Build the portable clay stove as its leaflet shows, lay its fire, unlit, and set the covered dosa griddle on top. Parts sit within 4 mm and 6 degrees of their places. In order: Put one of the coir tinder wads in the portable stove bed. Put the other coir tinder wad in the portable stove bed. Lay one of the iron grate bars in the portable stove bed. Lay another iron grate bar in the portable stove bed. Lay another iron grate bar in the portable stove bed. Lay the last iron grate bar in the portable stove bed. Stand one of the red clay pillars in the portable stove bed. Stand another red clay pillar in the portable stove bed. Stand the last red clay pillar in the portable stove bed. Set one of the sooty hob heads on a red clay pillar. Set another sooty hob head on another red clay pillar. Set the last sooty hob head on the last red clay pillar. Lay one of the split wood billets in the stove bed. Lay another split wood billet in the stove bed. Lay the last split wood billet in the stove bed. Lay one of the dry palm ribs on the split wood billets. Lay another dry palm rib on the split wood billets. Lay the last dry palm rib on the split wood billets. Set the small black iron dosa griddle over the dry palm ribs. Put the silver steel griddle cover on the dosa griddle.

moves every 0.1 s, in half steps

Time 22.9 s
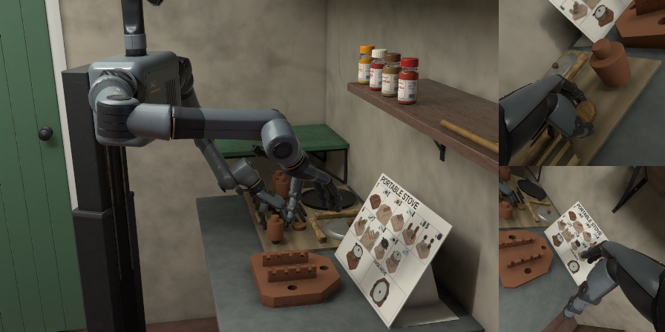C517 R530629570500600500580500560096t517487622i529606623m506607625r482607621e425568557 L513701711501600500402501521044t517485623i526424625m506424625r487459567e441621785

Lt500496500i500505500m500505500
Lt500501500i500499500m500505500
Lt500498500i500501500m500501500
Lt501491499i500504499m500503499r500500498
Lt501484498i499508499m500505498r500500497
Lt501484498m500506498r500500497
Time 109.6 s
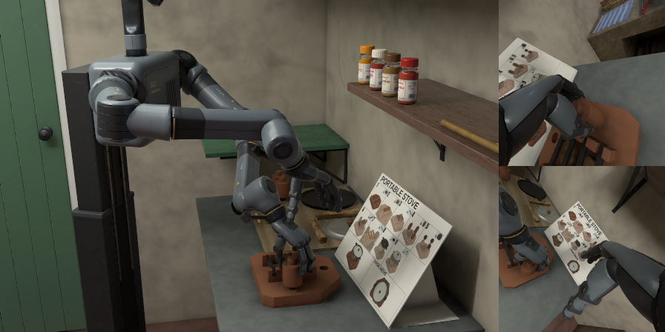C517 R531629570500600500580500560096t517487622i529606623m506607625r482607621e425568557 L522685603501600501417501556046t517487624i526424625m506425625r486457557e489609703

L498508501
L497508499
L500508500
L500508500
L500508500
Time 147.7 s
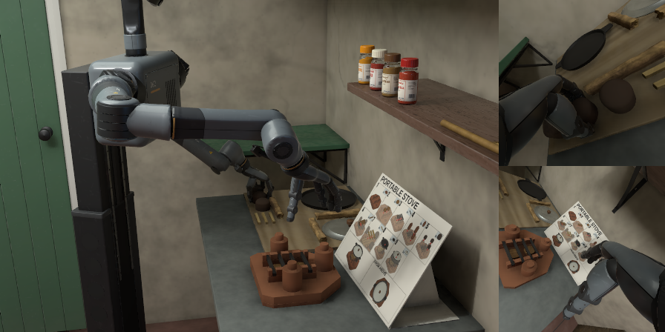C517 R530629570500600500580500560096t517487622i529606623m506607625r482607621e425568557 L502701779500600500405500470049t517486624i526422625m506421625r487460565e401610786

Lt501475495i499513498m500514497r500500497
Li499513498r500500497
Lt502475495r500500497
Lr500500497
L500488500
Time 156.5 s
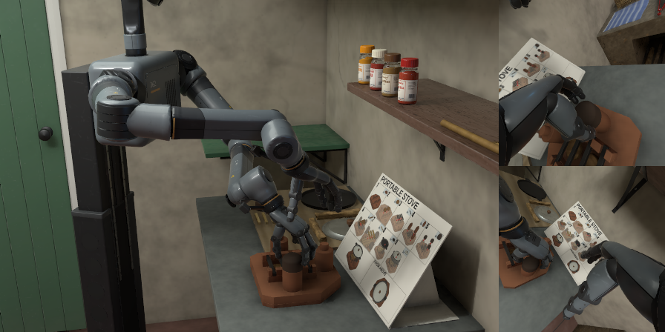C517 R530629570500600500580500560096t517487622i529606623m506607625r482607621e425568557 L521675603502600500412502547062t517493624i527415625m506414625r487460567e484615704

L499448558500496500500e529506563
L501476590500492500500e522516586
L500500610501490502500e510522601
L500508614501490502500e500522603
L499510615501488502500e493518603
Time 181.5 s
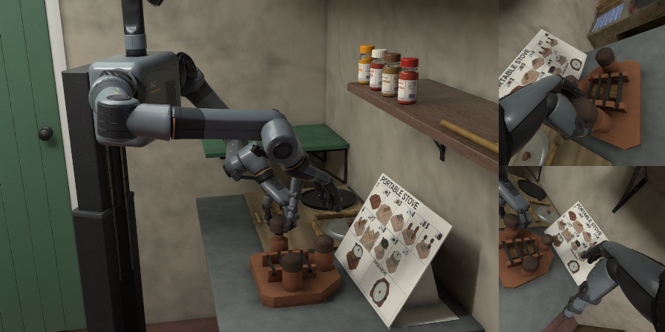C517 R530629570500600500580500560096t517487622i529606623m506607625r482607621e425568557 L514673649500600500423500564047t517486623i526422625m506422625r487458557e478624754

L499510498e503498498
L500510500
L501508502
L500508500
L500508500
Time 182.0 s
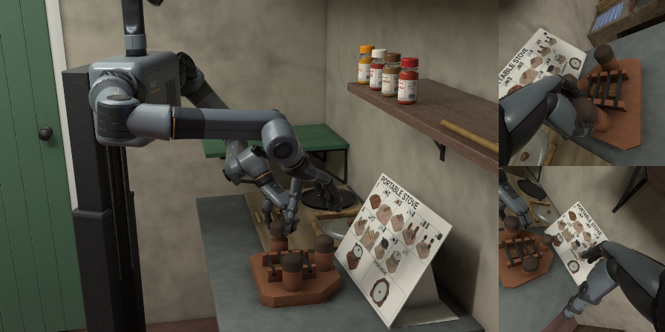C517 R531629570500600500580500560096t517487622i529606623m506607625r482607621e425568557 L515676649501600500423501564047t517486623i526422625m506422625r487458557e478624754

L500510500t501476495r500499499
L500510500
L500510500
L498510501
L498510501
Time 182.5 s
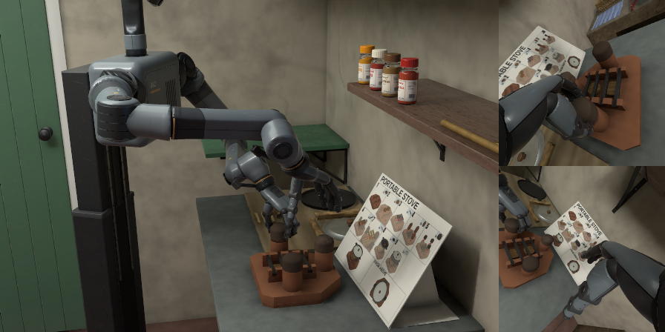C517 R530629570500600500580500560096t517487622i529606623m506607625r482607621e425568557 L515679649501600500423501564047t516486623i526422625m506421625r486457556e477625753

L500508500
L500506500
L500504500
L500502500
hold
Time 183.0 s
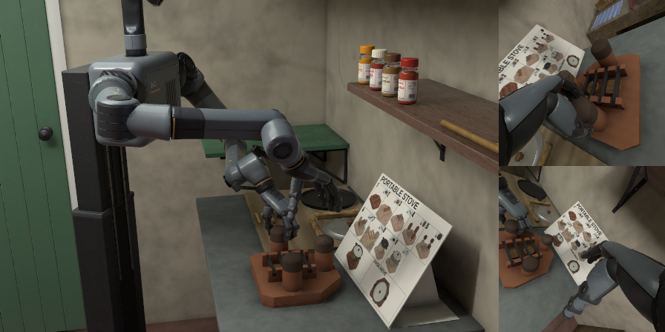C517 R530629570500600500580500560096t517487622i529606623m506607625r482607621e425568557 L515681649501600500423501564049t516487623i526422625m506421625r486457556e477626753

hold
L500500500t502483498i500508499m500509498
Lt500495500i500502500m500503500
Lt500501500i500499500m500499500
Lt500501500i500499500m500499500
Lt500501500i500498500m500498500
Lt500502500i500498500m500498500
Lt500506500i501494500m500494500r500501502
Lt501505500m500495500r500502506
Lt501502500m500497500r500503507
Li500499500r500502506
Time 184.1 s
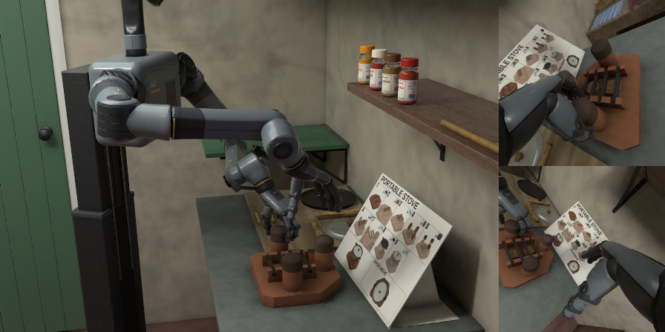C517 R530629570500600500580500560096t517487622i529606623m506607625r482607621e425568557 L515681649501600500423501564062t516493623i527415625m506414625r487460562e477626753

Lr500500505
hold
hold
hold
L500496500
L500486500
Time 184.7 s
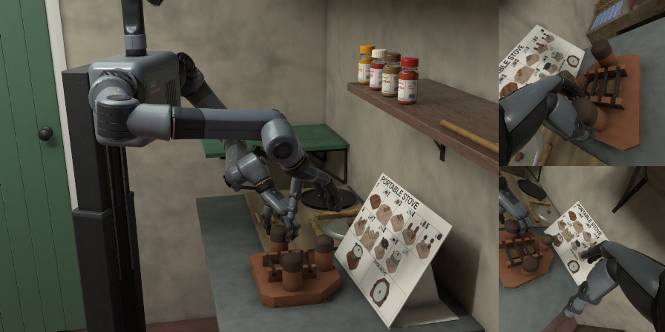C517 R530629570500600500580500560096t517487622i529606623m506607625r482607621e425568557 L515680649501600500423501564062t516493623i527415625m506414625r487459566e477626753

L500474500
L498462501
L497454499
L500458500
L501468502
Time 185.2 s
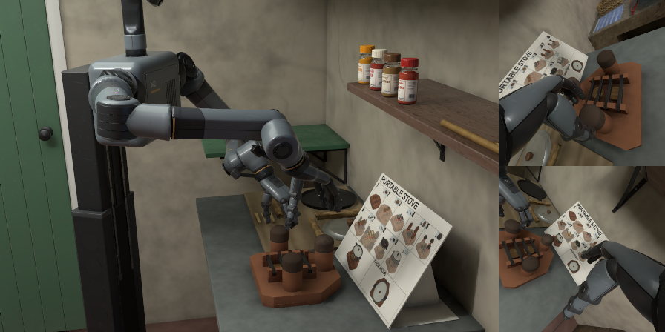C517 R530629570500600500580500560096t517487622i529606623m506607625r482607621e425568557 L514670649501600500423501564062t516493623i527415625m506414625r487459566e479624754

L500482500
hold
L500500500
hold
L502498503t500496500i500503500m500503500
L508490509501496502500t500490500i499509500m500509500
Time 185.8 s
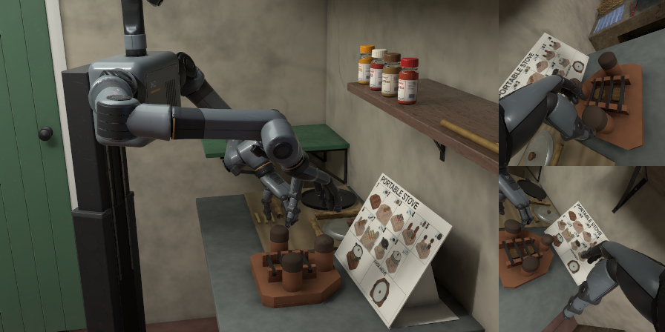C517 R530629570500600500580500560096t517487622i529606623m506607625r482607621e425568557 L515668649501600500423501564058t516490623i527416625m506416625r487459566e479623754

L520484520501490502500t500488500i499512500m500512500
L537496535500480500500t500489500i499512500m500512500e500492519
L549510549500472500500t500491500i500505500m500506500
L554516553500466500500t500498500i500504500m500505500
L553518552500464500500t500498500
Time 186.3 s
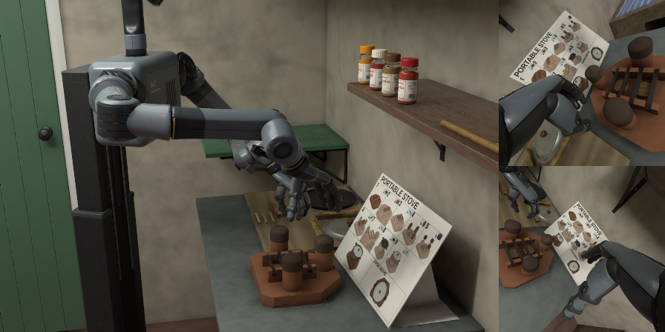C517 R530629570500600500580500560096t517487622i529606623m506607625r482607621e425568557 L526669661500600500410500544031t516478624i526429625m506430625r487459566e478623758

L549520549500464500500i500503499m500503499
L547520546499466498500t501491498i500505499m500505498r500500498
L547520546499466498500t500498500i500501500m500501500r500501500
L548520548500464500500t501495499i500502500m500501500r500500499e496502498
L549528549500464500500t500503501i500498501m500497501r500500501e500502496
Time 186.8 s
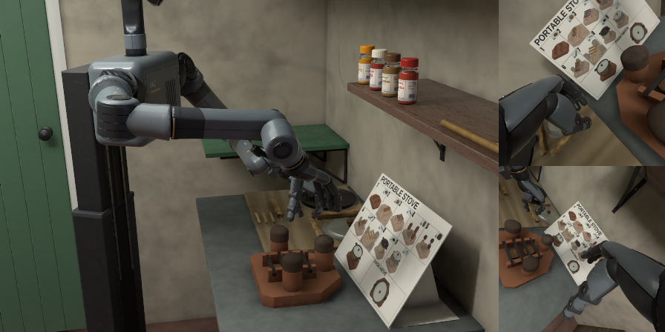C517 R530629570500600500580500560096t517487622i529606623m506607625r482607621e425568557 L539675674500600500401500512023t517472623i525433624m506433624r487460565e475624759

L551534550500466500500r500500501
L549548549500468500500
L547558546502472499500
L532562531502484499500
L519556519499492498500
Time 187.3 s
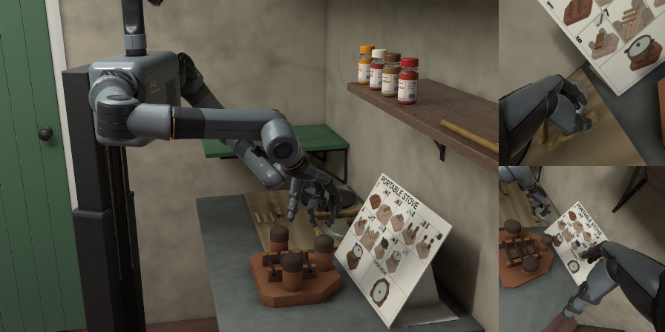C517 R531629570500600500580500560096t517487622i529606623m506607625r482607621e425568557 L551689685500600500401500489027t517475624i525431625m506431625r487460567e475626756

L505542508
L499528503
L500514500
hold
hold
hold
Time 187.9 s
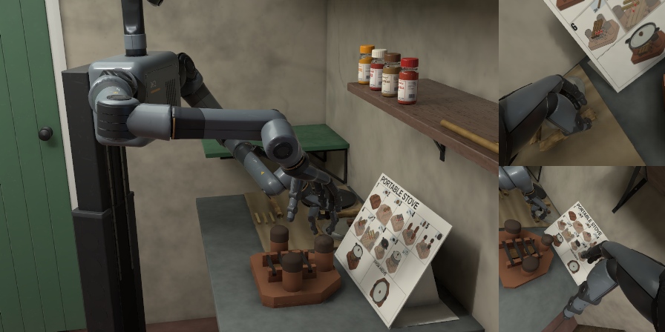C517 R530629570500600500580500560096t517487622i529606623m506607625r482607621e425568557 L551695685500600500401500488027t517475624i525431625m506431625r487460567e474627754

hold
L501504502500498500500
L501510502
L501514502
L500516500e505498497
L500516500
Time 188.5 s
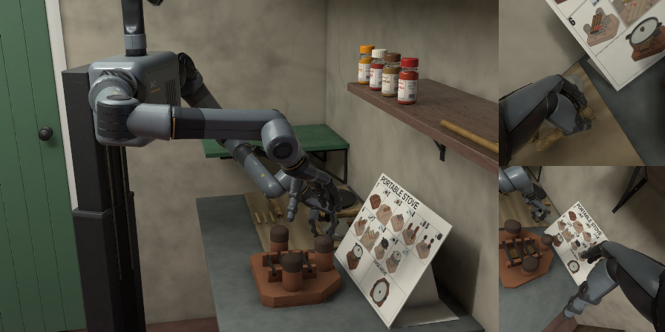C517 R530629570500600500580500560096t517487622i529606623m506607625r482607621e425568557 L552698685500600500401500487027t517475624i525431625m506431625r487460567e474628753

L501516502
L497514499
L498510501
L498506501
hold
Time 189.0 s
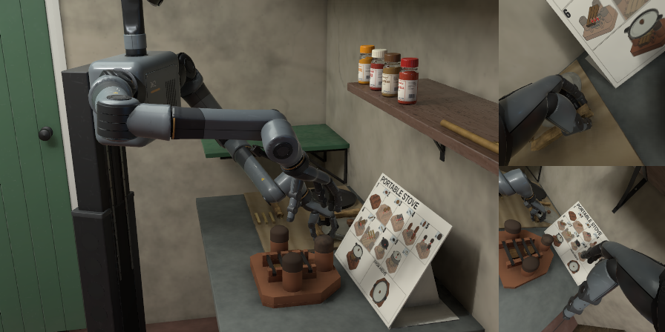C517 R530629570500600500580500560096t517487622i529606623m506607625r482607621e425568557 L552701686500600500401500487027t517475624i525431625m506431625r487460567e474628752

L500502500
hold
hold
hold
Lt500494500i499506500m500505500
hold
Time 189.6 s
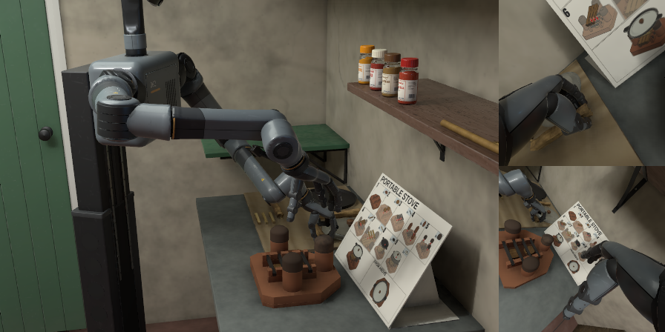C517 R530629570500600500580500560096t517487622i529606623m506607625r482607621e425568557 L552701686500600500401500487022t517472624i525434625m506434625r487460567e474628752

Li499507500m500505500
Lt500500499i500502500
Lt501490497i500506498m500504498r500500499
Lt502480493i499510496m500508496r500500497
Lt503473490i499513495m500511495
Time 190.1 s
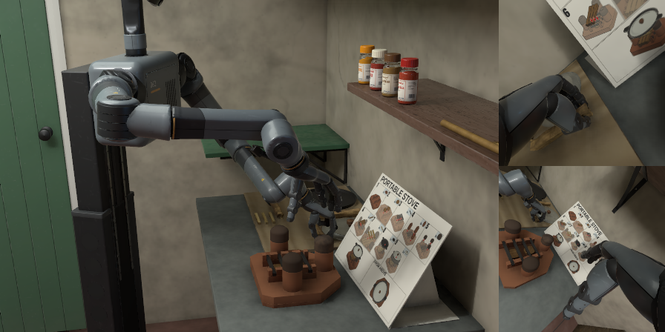C517 R530629570500600500580500560096t517487622i529606623m506607625r482607621e425568557 L552701686500600500401500487017t517470623i525437625m506437624r487460565e474628752

Lt503474491r500500497
L500498500r500500497
Li499513495r500500497
Lr500500497
hold
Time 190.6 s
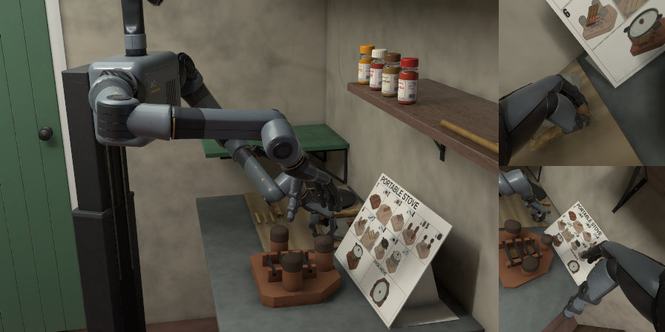C517 R530629570500600500580500560096t517487622i529606623m506607625r482607621e425568557 L552701686500600500401500487016t517470623i525437624m506437624r487460560e474628752

Lr500499497
L500488500
L500470500
L495444496500502500500r500499499
L486420490500506500500
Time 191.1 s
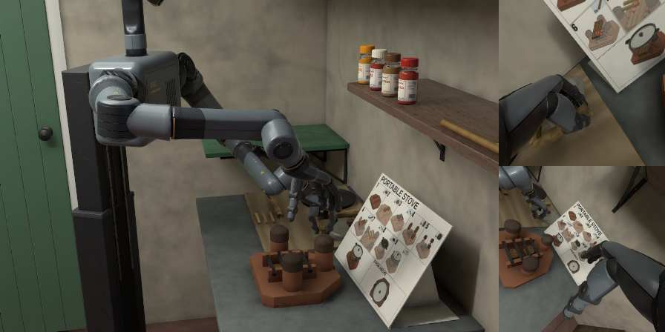C517 R531629570500600500580500560096t517487622i529606623m506607625r482607621e425568557 L551692685501600499401500488016t516470623i525437624m506436624r487458557e474627754

L477406479500512500500e511484524
L467408467503520501500e514482522
L457420456503528501500e513486516
L451436451501534502500e509488511
L451450451501536502500e510488508
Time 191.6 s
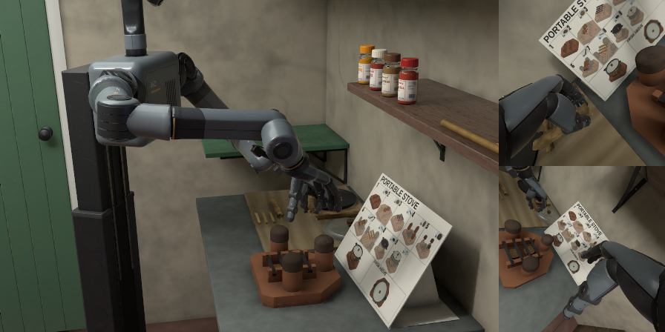C517 R531629570500600500580500560096t517487622i529606623m506607625r482607621e425568557 L540671674501600500401501512016t516470623i525437624m506436624r487458557e476624760

L455462453500538500500
L457472456500538500500
L458478458499536503500
L458480458498538501500
L459484460500538500500
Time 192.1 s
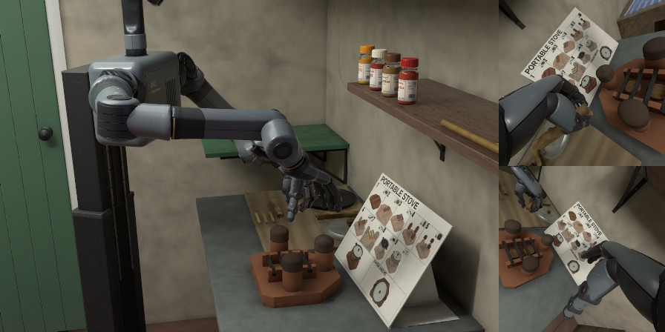C517 R531629570500600500580500560096t517487622i529606623m506607625r482607621e425568557 L529664663501600500411501546016t516470623i525437624m506436624r487458557e478621761

L461488461500538500500
L462488463500536500500
L461492461500536500500e520486494
L461492458500538500500
L461494461501538502500
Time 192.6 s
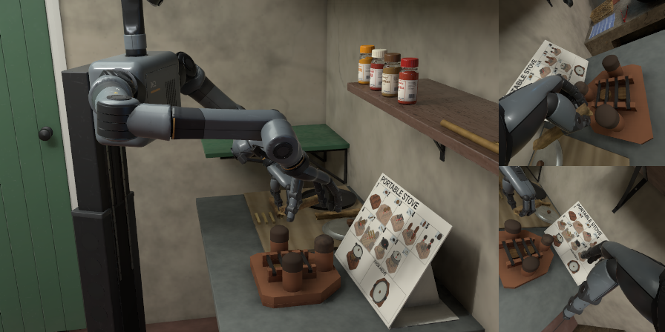C517 R530629570500600500580500560096t517487622i529606623m506607625r482607621e425568557 L519662653501600500430501572016t516470623i525437624m506436624r487458557e483618759

L459494460499538503500
L458496458498536501500
L457500459500536500500
L456504457500536500500
L452510452500538500500
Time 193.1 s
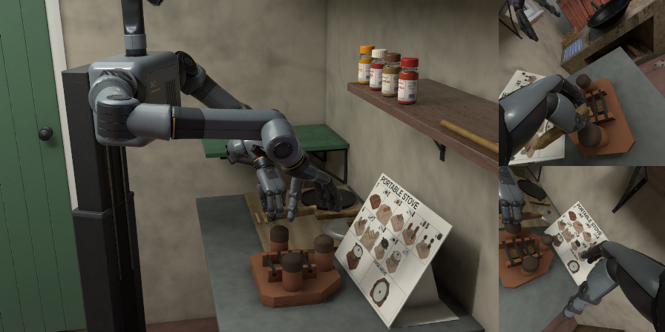C517 R530629570500600500580500560096t517487622i529606623m506607625r482607621e425568557 L506662640500600500463500593016t516470623i525437624m506436624r487458557e488616753

L451522451500536500500
L450540449498534501500
L458556458498526501500
L472564475500516500500
L485558488
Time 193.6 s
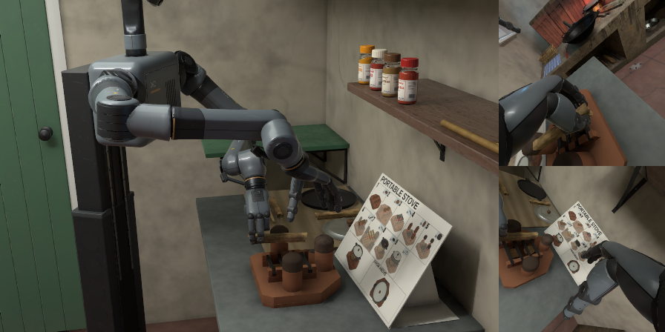C517 R530629570500600500580500560096t517487622i529606623m506607625r482607621e425568557 L496675629500600501486500599016t516470623i525437624m506436624r487458557e489618743

L496540498
L498524501
hold
hold
hold
hold
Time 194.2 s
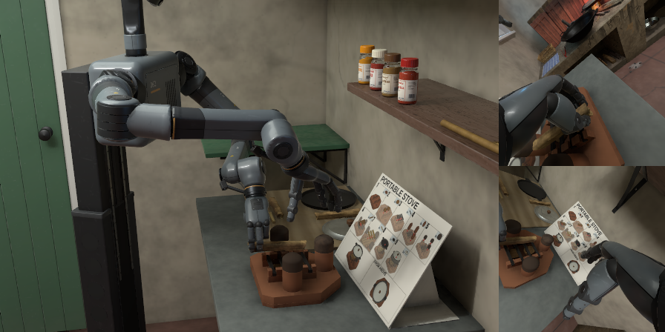C517 R530629570500600500580500560096t517487622i529606623m506607625r482607621e425568557 L495680629500600500486500599016t516470623i525437624m506436624r487458557e487620742

hold
L499504498501500497500
L495508496501498494500
L494516494500498493500
L496524493t505475491i499513496m500511495r500499499
L498526497501500497500
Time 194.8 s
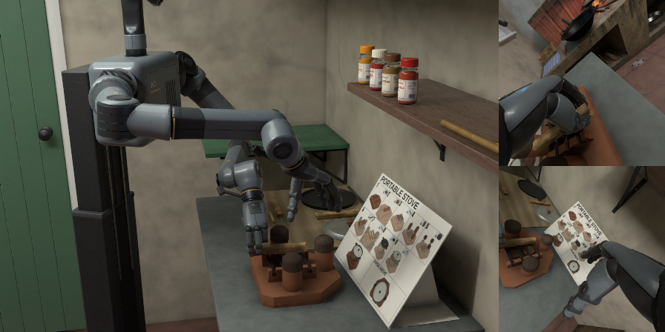C517 R530629570500600500580500560096t517487622i529606623m506607625r482607621e425568557 L495683628504600500485500599016t517470623i525437624m506436624r486458557e485622740

L500522500
L501516502
L499510503
L499506506
L498504508
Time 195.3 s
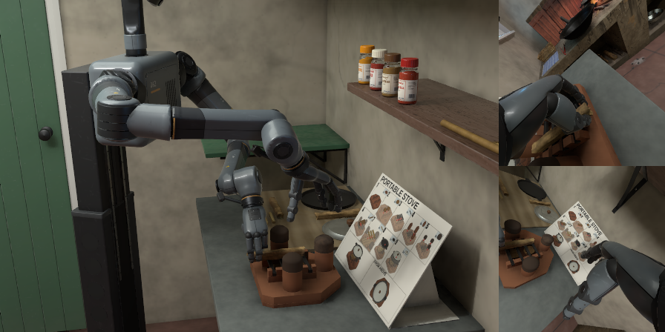C517 R530629570500600500580500560096t517487622i529606623m506607625r482607621e425568557 L495687629504600501485500599016t518469623i525436625m506437624r486457556e483624740

hold
L500502504499500503500
Lt502476491
L501502502498498504500
L500500500
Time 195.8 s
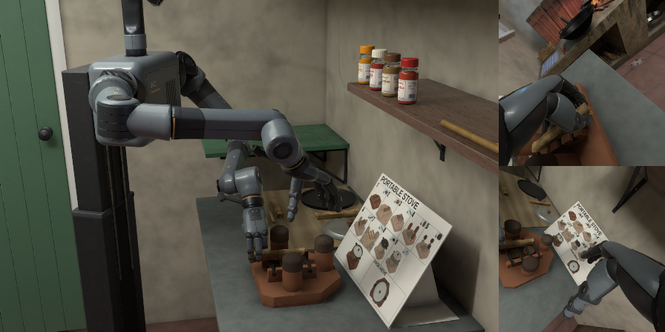C517 R531629570500600500580500560096t517487622i529606623m506607625r482607621e425568557 L495688629502600500485501599016t517469623i525437625m506436624r486457556e483624741

L500500500501500502500
hold
hold
Lt502482494i499511497m500509496
Lt501494498i500504499m500503499
Lt500501500i500499500m500499500
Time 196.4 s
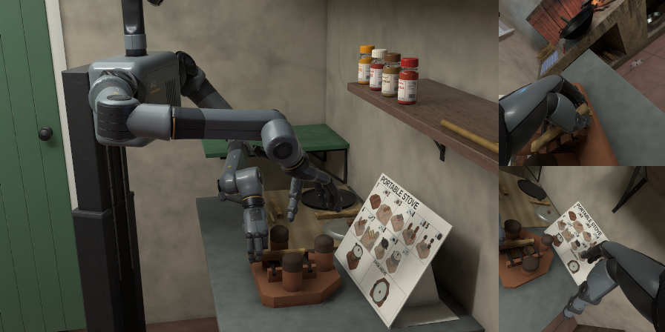C517 R530629570500600500580500560096t517487622i529606623m506607625r482607621e425568557 L495688629501600500485500599017t517470623i525437625m506436624r486457556e483623741

Lt500501500
Lt500501500i500498500m500498500
Lt500501500i500498500m500498500
Lt500502500i500497500m500497500
Lm500498500
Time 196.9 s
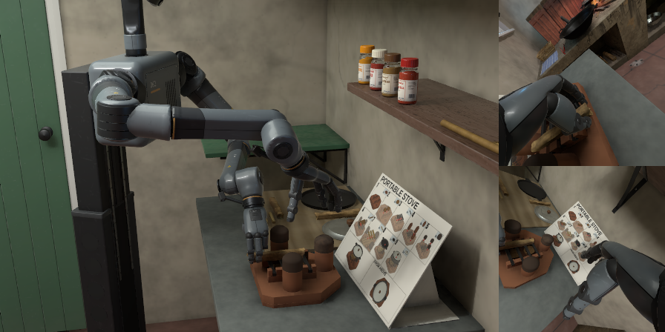C517 R530629570500600500580500560096t517487622i529606623m506607625r482607621e425568557 L495688629501600500485500599023t517473623i525433625m506433624r486457556e483623741

Lt500502500i500498500r500501503
Lr500502506
Lr500502507
Lr500501506
Lr500501504
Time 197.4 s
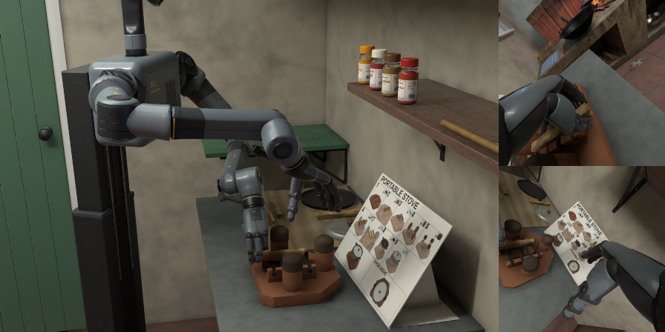C517 R530629570500600500580500560096t517487622i529606623m506607625r482607621e425568557 L495688629501600500485500599026t517474623i525431625m506432624r487459564e483623741

L494500499r500500503
L487500499
L479498497r500500501
L473496496e494504499
L474496493e495504496
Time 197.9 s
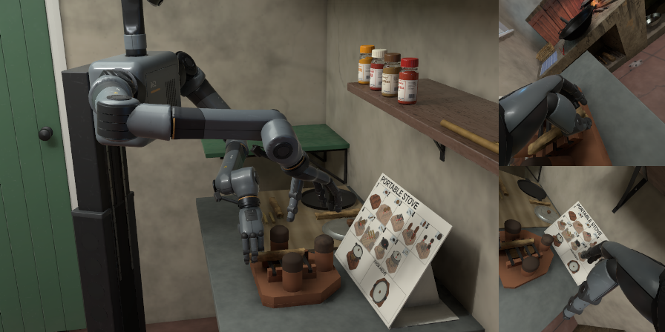C517 R530629570500600500580500560096t517487622i529606623m506607625r482607621e425568557 L491688629501600500485500599026t517474623i525431625m506432624r487460566e482624741

L478498488e495506492
L486500483
L498502478
L506500480
L511500488
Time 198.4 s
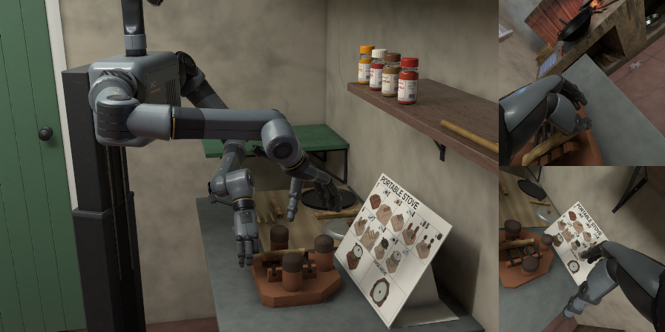C517 R530629570500600500580500560096t517487622i529606623m506607625r482607621e425568557 L488688624502600500485500599026t517474623i525431625m506432624r487460567e482625736

L514498496
L516500502
L514500503
L510500501
L506500501
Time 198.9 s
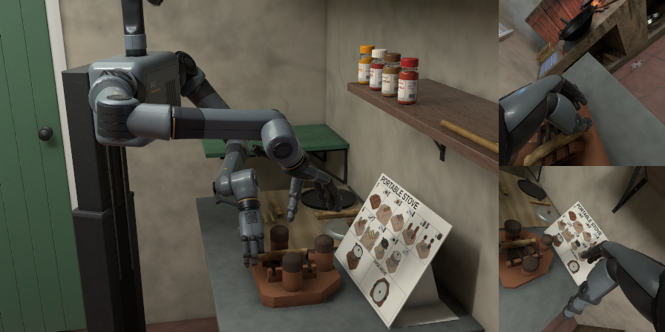C517 R530629570500600500580500560096t517487622i529606623m506607625r482607621e425568557 L492688624501600500485500599026t517475623i525431625m506432624r487460567e483624736

L504500502
hold
L500498500
L492494498
L486492497
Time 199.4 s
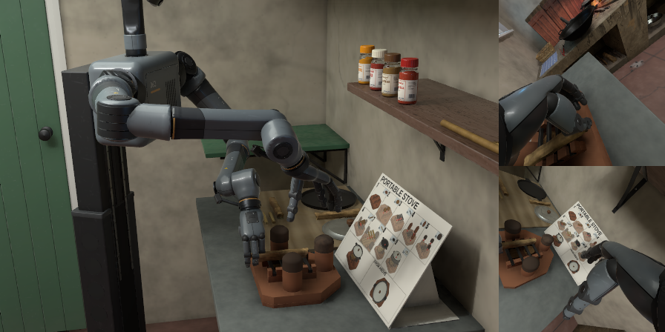C517 R530629570500600500580500560096t517487622i529606623m506607625r482607621e425568557 L492687624502600500485500599026t517475623i525431625m506432624r487460567e483624736

hold
L496498500
hold
hold
L501482502t500501500m500499500
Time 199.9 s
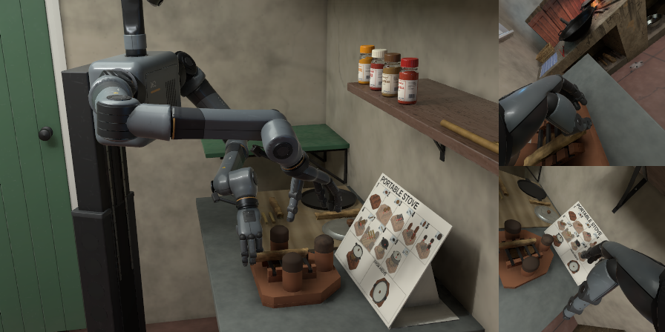C517 R530629570500600500580500560096t517487622i529606623m506607625r482607621e425568557 L490687624502600500485500599026t517475623i525431625m506432624r487460567e483624736

L502460503
L511438517
L523426535
L534436559
L545450576e525456575
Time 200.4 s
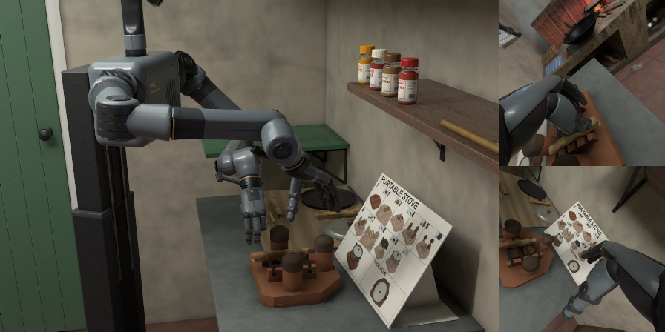C517 R530629569500600500580500560096t517487622i529606623m506607625r482607621e425568557 L495671631502600500485500599028t517475623i525431625m506431624r487460567e488619745

L551466586
L552478588
L553490589
L553496589
L554500591501502502500
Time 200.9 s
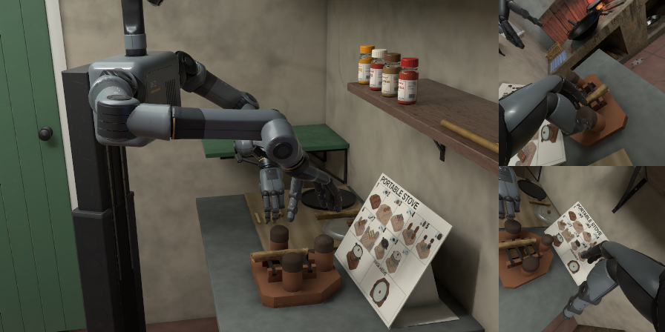C517 R530629570500600500580500560096t517487622i529606623m506607625r482607621e425568557 L507666653502600500485500599028t517475623i525431625m506431624r487460567e489606767

L554504591
L554506591
L553506589
L553506589
L553506589
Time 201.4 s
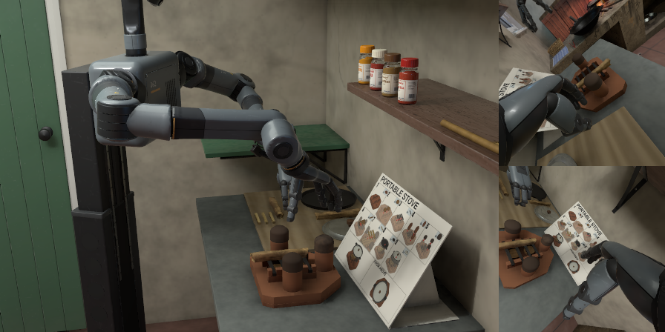C517 R530629570500600500580500560096t517487622i529606623m506607625r482607621e425568557 L523667680501600500486500599028t517475623i525431625m506431624r487460567e486592782

L554506591
L553508589
L554510591
L552512588501502502500e493472514
L552518588
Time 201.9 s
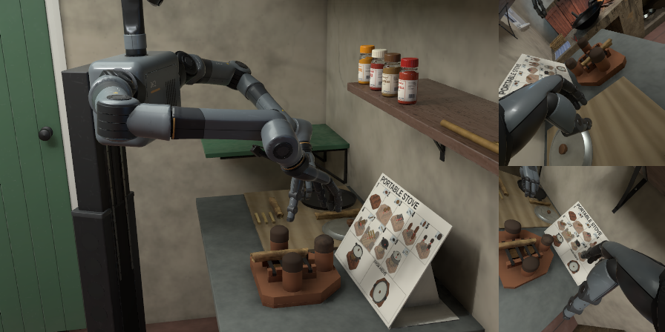C517 R530629570500600500580500560096t517487622i529606623m506607625r482607621e425568557 L536670703501600500485500599028t517475623i525431625m506431624r487460567e483582788

L552522588
L549532587
L548540581500500500500
L542554573
L536564563
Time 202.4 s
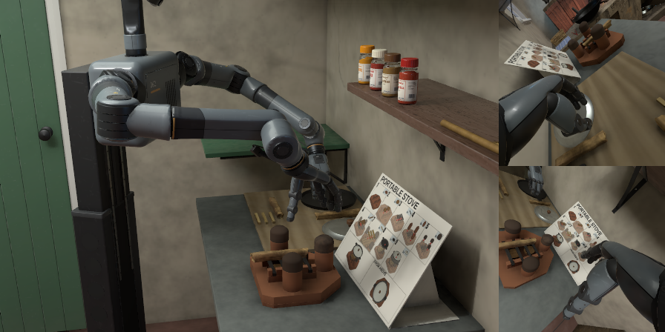C517 R530629570500600500580500560096t517487622i529606623m506607625r482607621e425568557 L551680728500600500486500599028t517475623i525431625m506431624r487460567e482587787

L523568542
L511562521
L505546508e509526477
L501530502e511514483
L500514500500500500500
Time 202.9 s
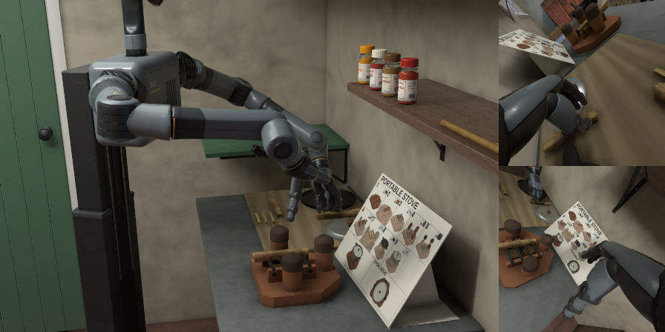C517 R531629570500600500580500560096t517487622i529606623m506607625r482607621e425568557 L555694734500600500486500599028t517475623i525431625m506431624r487460567e485597780

hold
hold
hold
hold
L501500502
L502502503
